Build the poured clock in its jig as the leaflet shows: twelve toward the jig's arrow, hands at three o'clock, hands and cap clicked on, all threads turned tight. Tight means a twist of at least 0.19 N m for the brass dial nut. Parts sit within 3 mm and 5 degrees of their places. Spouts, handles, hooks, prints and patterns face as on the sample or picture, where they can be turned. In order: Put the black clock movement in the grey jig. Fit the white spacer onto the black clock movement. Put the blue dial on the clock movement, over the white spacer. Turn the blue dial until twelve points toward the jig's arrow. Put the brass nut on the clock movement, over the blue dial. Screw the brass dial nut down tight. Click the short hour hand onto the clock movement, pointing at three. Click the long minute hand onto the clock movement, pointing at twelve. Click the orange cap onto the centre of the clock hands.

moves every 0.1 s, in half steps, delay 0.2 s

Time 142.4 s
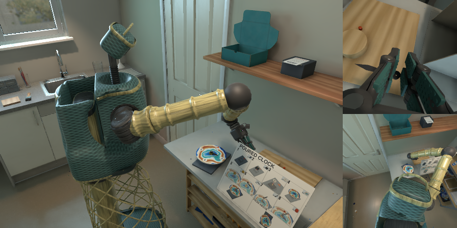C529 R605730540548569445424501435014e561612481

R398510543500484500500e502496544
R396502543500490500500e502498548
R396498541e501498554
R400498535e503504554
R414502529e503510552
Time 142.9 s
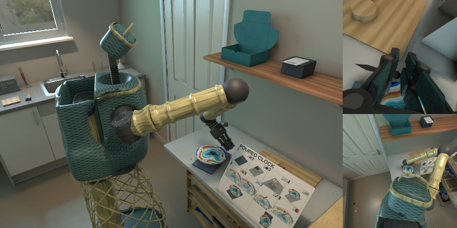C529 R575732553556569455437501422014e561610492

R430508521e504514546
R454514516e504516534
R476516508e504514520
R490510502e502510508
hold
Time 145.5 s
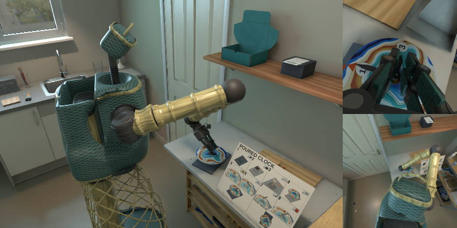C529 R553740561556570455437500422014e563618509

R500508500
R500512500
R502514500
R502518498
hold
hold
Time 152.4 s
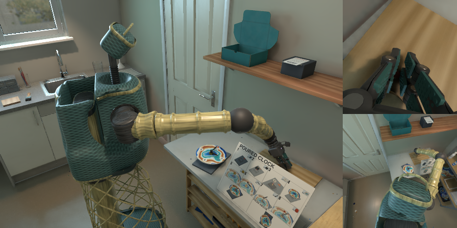C529 R663758534550579465442500418012e568642483

R482420508e490450478
R464410514e486436478
R442416521e484434480
R420436525e484440482
R404458527e486450486
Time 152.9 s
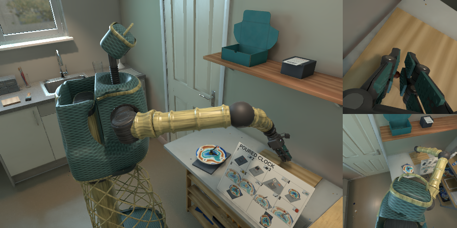C529 R659742536551579465442501418012e565631478

R396482527e488460492
R394500527e492474498
R392512525e496486502
R392514527e498490508
R390516527498500502500e500492512
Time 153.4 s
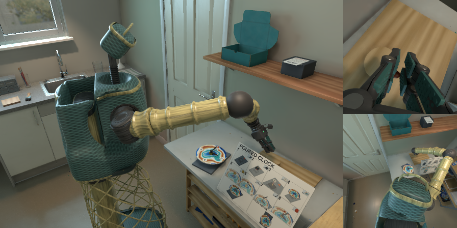C529 R633732543551579465442501418012e562618474

R390516527498496502500e500492514
R392512527500488500500e498488510
R392510525500482500500e498488508
R392504525500476502500e496484506
R390500527500470502500e496486508
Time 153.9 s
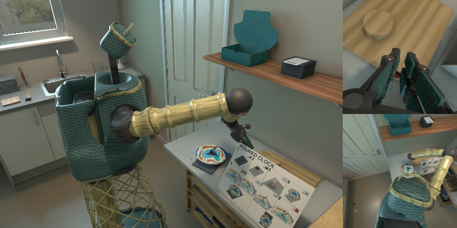C529 R607735550552578466445501417012e561615477

R390498527500468500500e496484512
R390496525500468500500e498486514
R392492523500468502500e496488518
R396490523500468502500e498486520
R410492519498470502500e500490518
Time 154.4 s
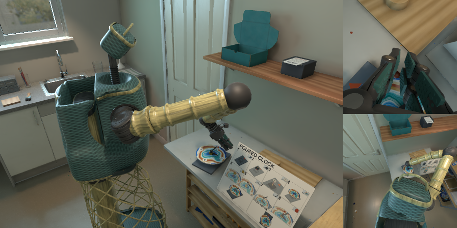C529 R574735557560578483471501404012e560611480

R426496515498472500500e500494518
R450502510500480500500e500500512
R472506504500488502500e502502504
R488506502
hold
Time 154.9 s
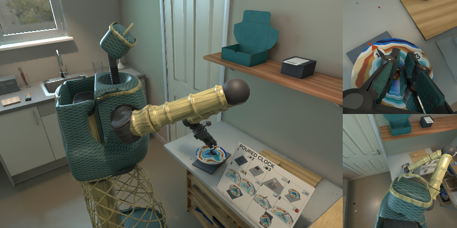C529 R552733562562578498497500400012e560608485

hold
R500498500
hold
hold
R502500500
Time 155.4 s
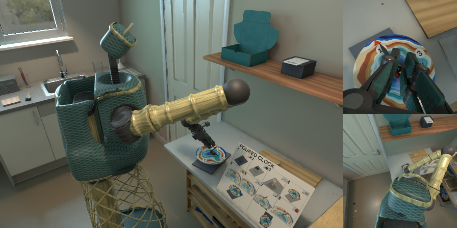C529 R551734562561579499499500400012e560609485

R504500500
R510502498
R514502496
R514504496
R512508498
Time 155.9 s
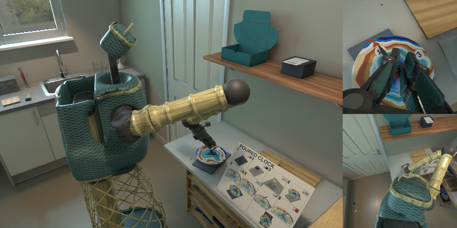C529 R552734562561579499499500400012e560608484

R506512500
R502512500
R500510500
R500508500
hold
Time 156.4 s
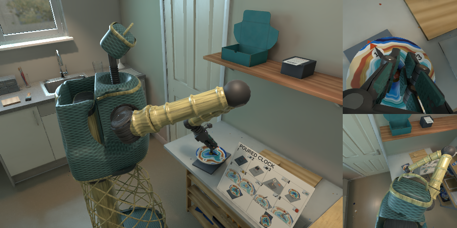C529 R555737561561579499499500400012e560610484

R498502500
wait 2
R500502500
R500504500
R500508500e502512502
R502512500e504516500
R502516500500500500500
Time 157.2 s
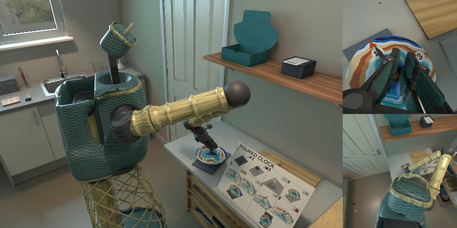C529 R554738561562579500499500400012e561611484

R502518500
R502520500
hold
hold
R502512500
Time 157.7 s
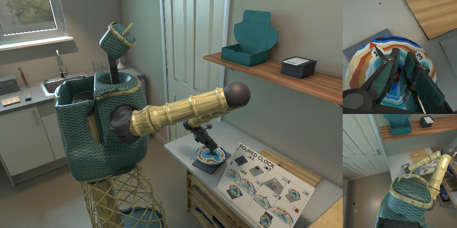C529 R554738561562578499499500400012e561612484

R500506500
R500502500
R498502500500500500510
R498500500500500500508
hold
hold
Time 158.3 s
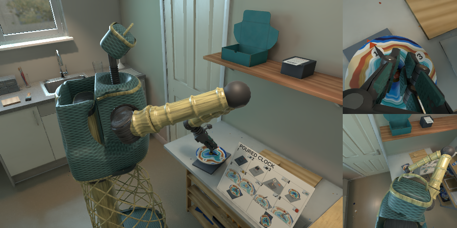C529 R554738561562579499499500400013e561611484

hold
hold
R500488500
R500474502e492482490
R496452506e484466490
R492436514500500500540e480452492
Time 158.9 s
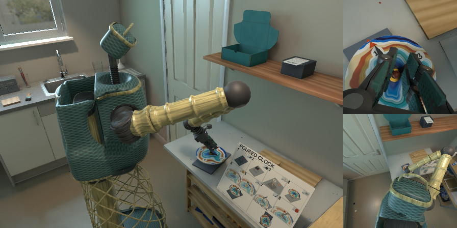C529 R554738561562579499499500400020e560610484

R484430528e478448508
R476434540e480452526
R470440548e482456540
R470446550e484462544
R474456544e486468538
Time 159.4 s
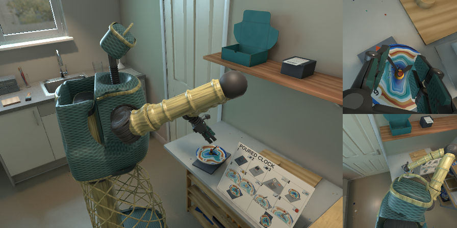C529 R551721567562579500499500400059e555598484

R478466536e490478532
R486478524e494488522
R492488514e496492512
Re496496506
R498498502
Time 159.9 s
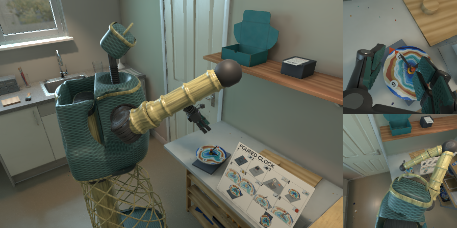C529 R545710577562579499499500400060e552591494

hold
R500500500
hold
hold
hold
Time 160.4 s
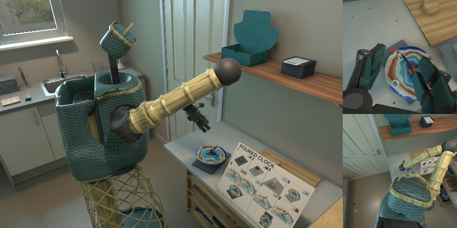C529 R544709578562579500499500400060e552590495

hold
hold
hold
hold
hold
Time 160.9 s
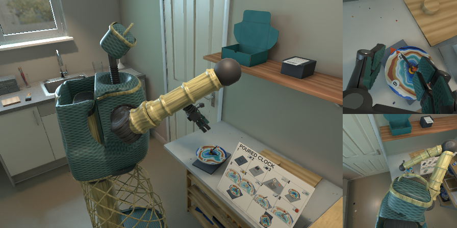C529 R544709578562579500499500400060e552590495

done
